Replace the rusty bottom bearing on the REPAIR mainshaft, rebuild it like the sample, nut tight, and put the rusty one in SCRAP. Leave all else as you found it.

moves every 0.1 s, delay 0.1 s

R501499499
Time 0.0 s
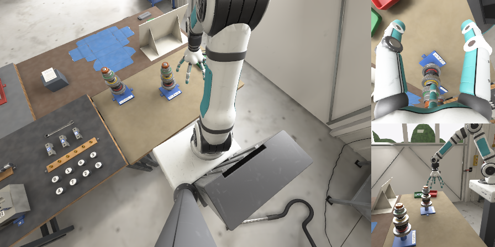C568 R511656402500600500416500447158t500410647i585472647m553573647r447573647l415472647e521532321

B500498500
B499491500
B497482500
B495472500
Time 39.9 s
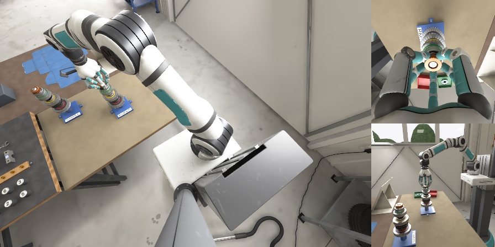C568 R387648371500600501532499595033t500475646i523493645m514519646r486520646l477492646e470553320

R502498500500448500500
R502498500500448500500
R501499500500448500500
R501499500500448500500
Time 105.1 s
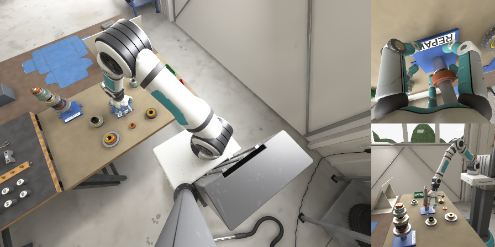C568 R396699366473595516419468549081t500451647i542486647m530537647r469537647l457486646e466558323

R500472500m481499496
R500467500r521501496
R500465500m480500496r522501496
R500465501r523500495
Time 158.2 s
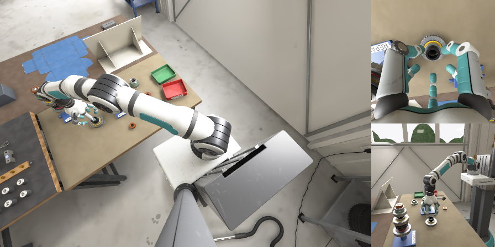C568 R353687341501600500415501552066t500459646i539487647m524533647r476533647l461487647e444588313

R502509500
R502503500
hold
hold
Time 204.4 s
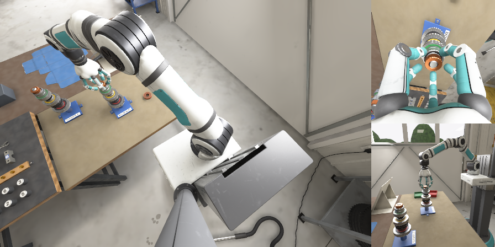C568 R387648371500600500509500400054t500465646i533489646m520528646r479528647l466489646e470553321

R502499500500451501500t500509500i491503500m495493500r506492500l508503500
R502499500500461501500i491503500m494492500r503495499l510503500
R502498500500473500500t500505500i495501500m497497500r503495499l504501500
R501499500500487500500t500504500i496501500m497496500r501499500l504501500
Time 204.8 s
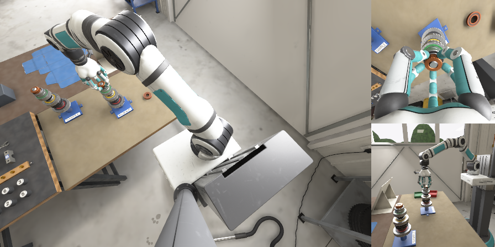C568 R387648371500600500564500423039t500473647i526492647m516522646r484522647l473491646e470553321

R501499499t500503499i495501498m498496498r504496498l503501499
Rt500510495i484505492m491486492r511487492l514505493
Rt500517490i474508484m485478485r517478485l524508486
Rt500520488i471509481m483476482r518476482l527509483
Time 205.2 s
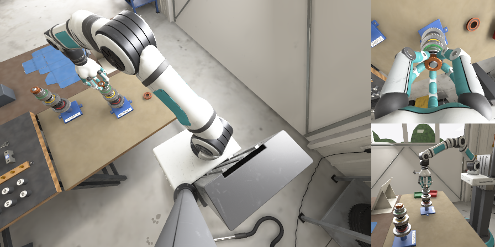C568 R387648371500600500573500431035t500475646i524493646m515520646r485521646l477492646e470553321

Rr517477483l525509484
R501498500500509500500i472508482
R501498500500521500500
R501498500500535500500t500519490i472508483
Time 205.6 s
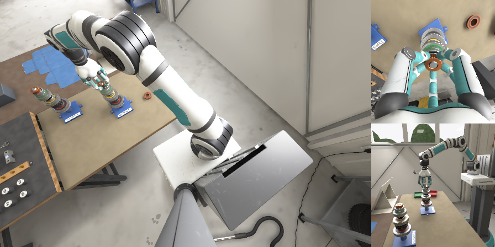C568 R387648371500600500566500425033t500476645i524493646m515520646r485520646l477492645e470553321

R501498500501546500500
R501498500501552500500
R501497499500553501500
R501497500500554501500
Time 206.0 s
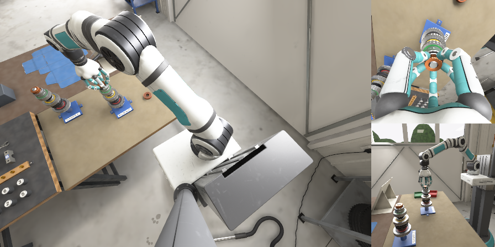C568 R387648371500600500503500400033t500476646i524493646m515520646r486520646l477492645e470554321

R501498500500554500500
R501497499500553500500
R501497499500553501500
R501497499500554501500
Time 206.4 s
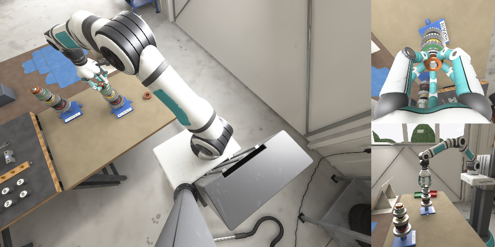C568 R387649371500600500431500428033t500476646i524493646m515520646r486520646l477492645e470553321

R501497500500554500500
R501497500500553500500
R501497499500553500500
R501497499500553501500
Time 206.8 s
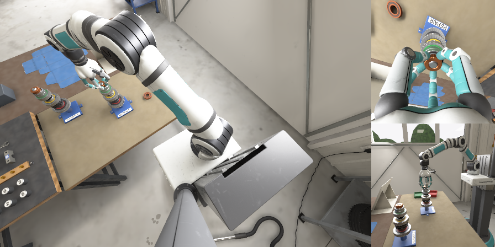C568 R387649371500600500401500490033t500476646i524493646m515519646r486520646l477492645e470553321

R501497500500553501500
R501497500500554500500
R501497500500554500500
R501497500500553501500
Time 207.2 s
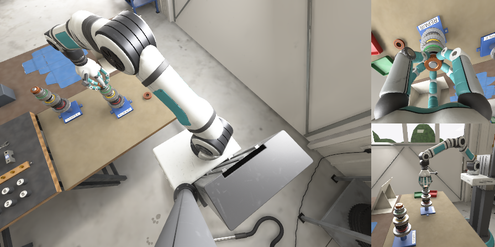C568 R387649371500600500430500571033t500476646i524493646m515520646r486520646l477492645e470553321

R501497500500553501500t500519489i472508482r516477484l524510485
R501497500500554500500
R501497500500554500500
R501497500500553501500
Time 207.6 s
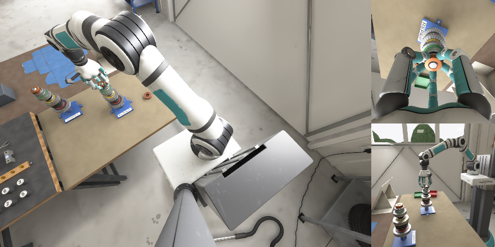C568 R387649371500600500502500600033t500476646i524493646m514520646r485520646l477492645e470553321

R501497500500553501500
R501497500500554500500
R501497500500554500500
R501497500500553500500
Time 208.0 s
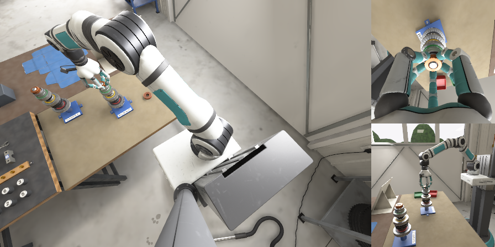C568 R387649371500600500573500568033t500476646i524493646m514520646r485520646l477492645e470553321

R501497500500553501500
R501497500501553501500
R501496500500548500500t500510495i485504493m491487493r509488493l513505494
R501496500500538500500t500499500i499500500m500499500r500499500l501500500
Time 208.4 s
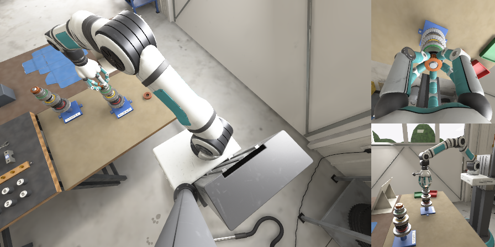C568 R387649371500600500600500497033t500476646i524493646m515520646r485520646l477493645e470553321

R501497500500523500500i501500500m500501500r499500500l499500500
R501498500500506501500t500499500
R502499500500492501500i500500499m500500499r500500499l500500499
R502499499501480500500t500499500i500500499m500500499r500500499l500499499
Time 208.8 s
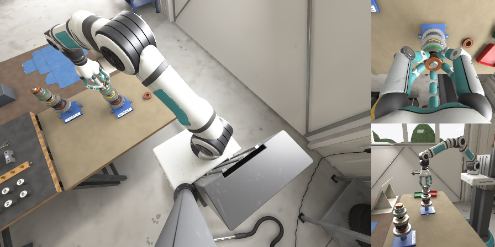C568 R387648371500600500595500470038t500474646i526493647m516522647r484523647l475492646e470553321

R502499499501468500500t500495499i504498499m503503499r498503499l496498499
R502499500500457500500t500491500i508496500m505506500r496507500l491497500
R502499500500450500500m506507500r496506501
R501500500500448500500t500495501i505498501m503504501l494499501
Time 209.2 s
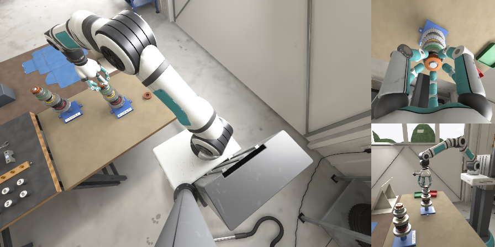C568 R387648371500600500597500524048t500468646i530490646m519526646r481526646l470490645e470553321

R501499499500447500500l498500501
R502499499500447500500
R502499499500447500500
R502499500500447500500
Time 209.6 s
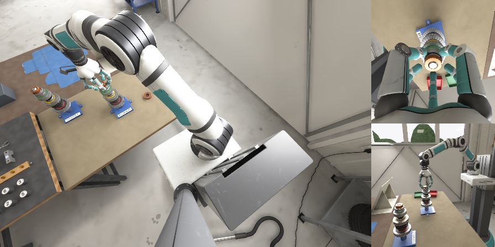C568 R387649371500600500551500586054t500465646i533489646m521529647r480528647l466489646e470553321

R501499500500447500500
R501499500500447500500
R502499500501448500500
R502498500501448500500
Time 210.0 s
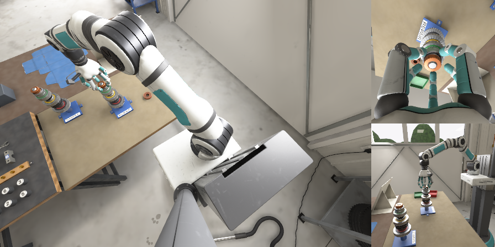C568 R387649371500600500475500597054t500465646i533489646m521528647r480528647l467489646e470554321

R502498499500447500500
R501499499500447500500
R501499500500447500500
R502499500500447500500
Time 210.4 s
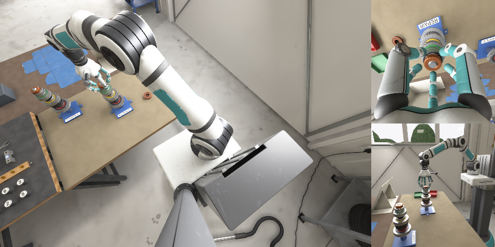C568 R387649371500600500414500550054t500465646i533489646m521528647r480528647l467489646e470553321

R502499500500447500500
R502498499500447500500
R501498499500448500500
R501499500501448500500
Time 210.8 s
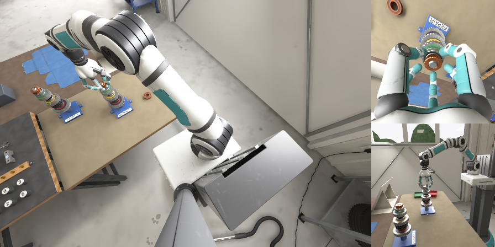C568 R387648371500600500404500474054t500465646i533489646m521528647r480528647l467489646e470553321

R502499500501447500500
R502499499500447500500
R501499499500447500500
R501499500500447500500
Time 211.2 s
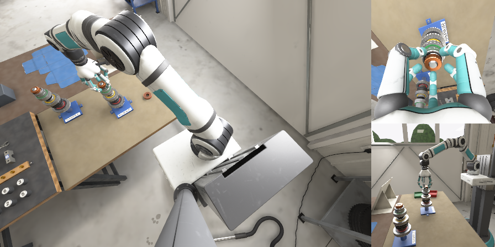C568 R387648371500600500442500418054t500465646i533489646m521528647r480528647l467489646e470553321

R502498500500447500500
R502498500500447500500t500502500i498501500m498498500r502497500l502501500
R502499499500448500500t500506500i494502500m496495500r504494500l506502500
R501499499500451500500t500509500i491503500m494492500r506492500l509503500
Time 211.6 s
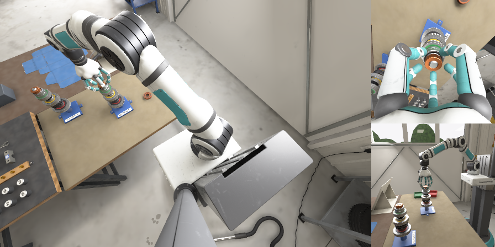C568 R387648371500600500527500404052t500466646i533489647m520528647r480528647l467489646e470554321

R501499500500460501500t500510500i490503500m496494500r503495500l510503500
R502499500500471501500t500505500i495502500m497496500r503495500l505501500
R502499500500485500500r501498499l502501500
Rt500505497i491502496m494492496r507491495l508503496
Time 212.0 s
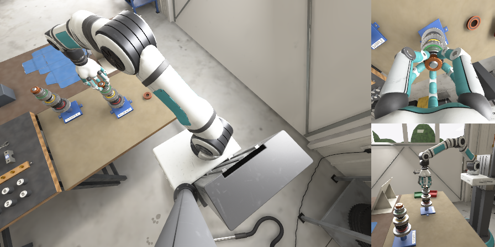C568 R387649371500600500572500431038t500474647i526492647m516522647r483522647l475492647e470553321

Rt500511494i484504491m490486491r512486490l515506491
Rt500514493i479505488m487482488r515482488l520507489
R502498500501504501500l519507489
R502497500501514501500t500514493i478505488m487482488r515482488l519507489
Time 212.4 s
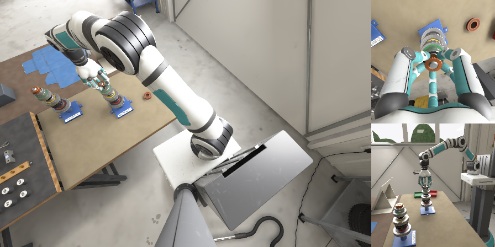C568 R387649371500600500573500431034t500476646i524493646m515520646r485520646l477492646e470554321

R501497500500526500500t500512494i481505490m488484490r514484489l517507490
R501497500500540500500
R501497500500549500500
R502497500500553500500t500514493i479505489m486484489r513482489l519506490
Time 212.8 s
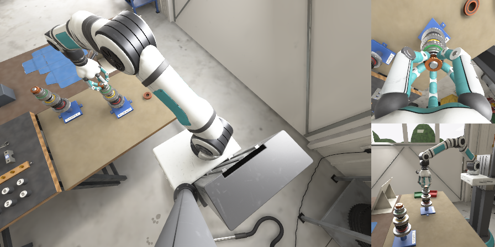C568 R387649371500600500534500406034t500476646i524492646m516520646r485520646l477493645e470553321

R502497500500554501500t500517491i475507485m483480486r516479485l523507487
R502497499500554501500t500519490i473508483m482478484r517476483l525508485
R501497499500553500500
R501497499500553500500r517477483
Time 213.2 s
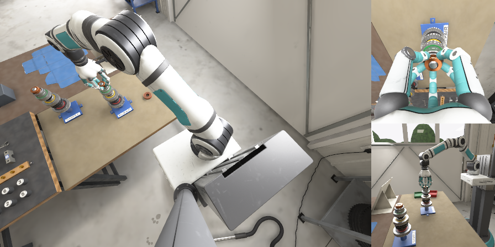C568 R387649371500600500456500410033t500476646i524492646m515519646r485520646l477492645e470553321

R501497499500553500500
R501497499500553501500
R501497499500554501500
R501497499500554501500
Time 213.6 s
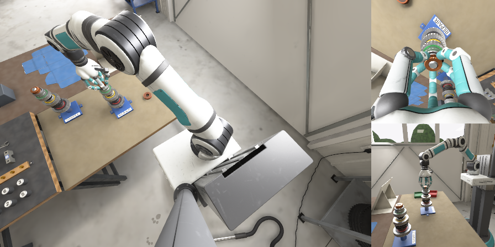C568 R387649371500600500405500468033t500476646i524492646m515519646r485519646l478492645e470553320

R501497500500553500500
R501497499499553500500
R501497499500554501500t500519489i472507483m482480484
R501497499500554501500
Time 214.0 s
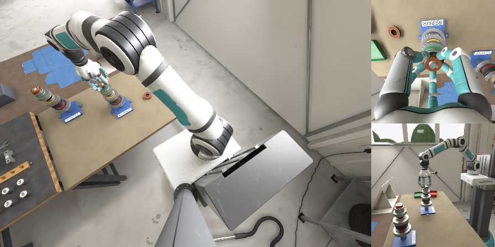C568 R387649371500600500411500546033t500476646i524492646m515519646r485519646l478492645e470554321

R501497499500553501500
R501497500500553500500
R501496500500553500500r518478483
R501496500500554501500
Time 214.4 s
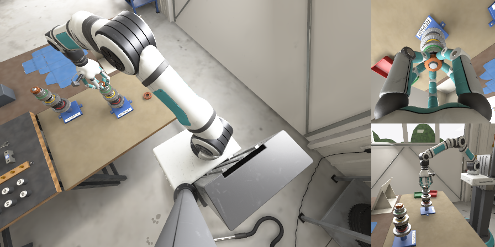C568 R387649371500600500461500592033t500476645i524492646m515519646r485519646l477492645e470554321

R501496500500554501500
R500496500500553501500
R500496500500553500500
R501496500500554500500
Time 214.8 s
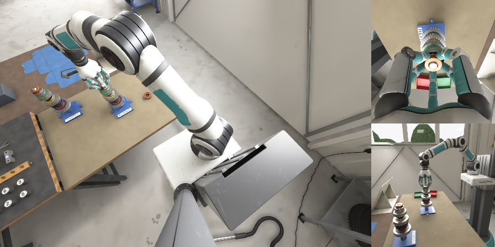C568 R387649371500600500548500588033t500476645i524492646m515520646r485520646l477492645e470553321

R501496500500554501500
R501496500501553501500
R501496500500553500500
R501496500500552500500t500515492i477505487m485483488r515482487l520507488
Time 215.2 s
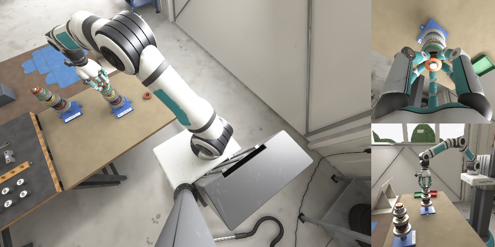C568 R387649371500600500596500527033t500476645i524492646m515520646r485520646l477492645e470553321

R501496500500544500500t500506497i491502496m494493496r506493496l508503496
R501496500500533501500t500499500i500500501m500500501r500499500l500499500
R501497500i501500500m500501500r499500500
R502498500500500500500t500499500l500499500
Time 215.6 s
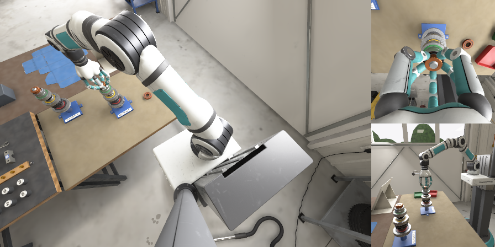C568 R387649371499600500595500470036t500475646i525492647m516521647r484521647l476492646e470553321

R502499500500487500500t500499500i500500499m500500499r500500499l499500500
R501500500501476500500t500498500i502499499m501501499r499501499l498500500
R502499500501464500500t500493500i506497499m504505499r497506499l493498499
R502499499500453500500t500493500i507497500m505507499r496508499l491498499
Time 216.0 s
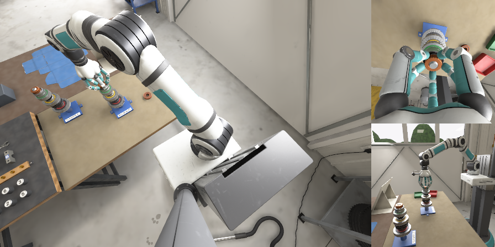C568 R387649371500600501600500495040t500473646i526492646m517523646r483522646l474491646e470553321

R502499499500448500500t500494501m504506500r497506500l492498500
R502499500500447500500m502503501l496499501
R501499500500447500500t500498501r500500501
R501499500500447500500t500499500i501500501r500500501
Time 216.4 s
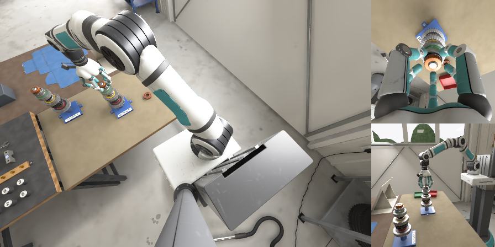C568 R387649371500600500575500566054t500466647i532489646m521529646r479528646l466489646e470553321

R502499499500448500500
R502499499500448500500
R502499500500447500500
R501499500500447500500
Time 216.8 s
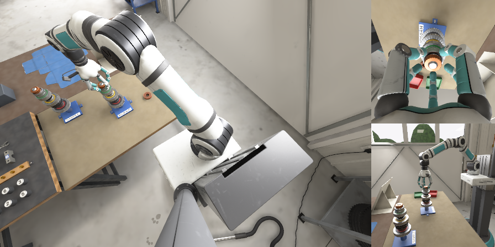C568 R387649371500600500516500599054t500465647i533489647m521528647r479529647l467489646e470553321

R501499500501447500500
R502498499501447500500
R502498499500447500500
R501499500500447500500
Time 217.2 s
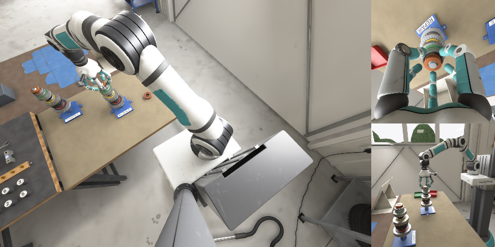C568 R387649371500600500433499574054t500465647i533489647m521528647r479529647l467489646e470553321

R501499500500448500500
R502499500500448500500
R502499499500447500500
R502499499500447500500
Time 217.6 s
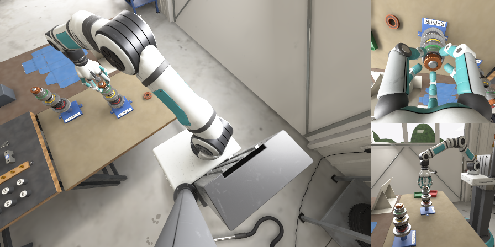C568 R387649371500600500400500505054t500465647i533489647m521528647r479529647l467489646e470553321

R501498500500447500500
R501498500501447500500
R502499500501447500500
R502499499500447500500
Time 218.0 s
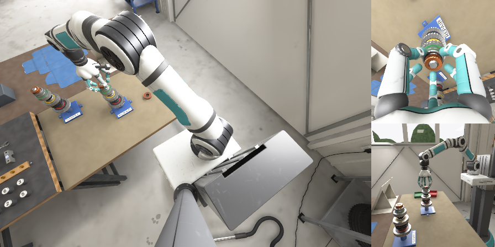C568 R387649371500600500426500432054t500465647i533489647m521528647r479529647l467489646e470554321

R502499499500448500500
R501499500500448500500
R501498500500447500500i499500500m499499500r501499500
R502499500500447500500t500504500i495501500m497497500r503496500l503501500
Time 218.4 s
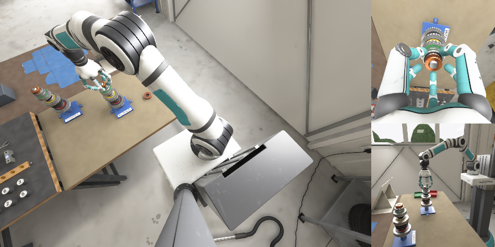C568 R387649371500600500496500400054t500465647i533489647m521528647r479528647l467489646e470554321

R502499499500447500500t500507500i492503500m495494500r505494500l507502500
R502498499500454500500t500510500i490503500m494492500r506492500l510503500
R501498500500464501500t500505500i494502500m497496500r503495500l509503500
R501499500500477501500t500505500i495502500m497495500r503495500l505502500
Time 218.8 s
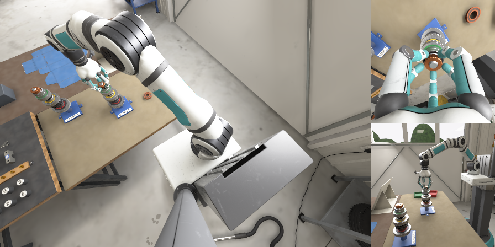C568 R387649371500600500563500422039t500473647i526492647m516523647r484522647l473491647e470554321

Rt500501500i497501499m499498499r502498499l501500500
Rt500509496i485504493m492488493r509488493l511504494
Rt500516491i475507485m486480486r515480486l522508487
Rt500520488i470509480m483475482r519476481l527510482
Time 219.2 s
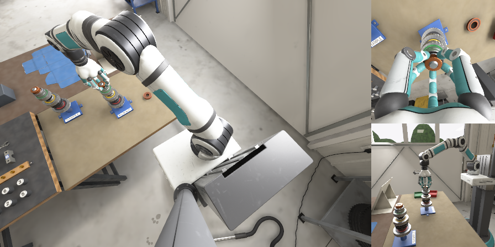C568 R387649371500600500573500432035t500475646i525493647m515521646r484520647l477492646e470554321

Rt500516492i475507485m486480487r516480486l522508487
R502498500500502500500t500516492i474507485m485479486r516480486l522508487
R502498500500510500500t500522487i467509478m480473479r521474478l529510480
R502498500500521500500t500523486i466510476m480472477r522473476l531510478
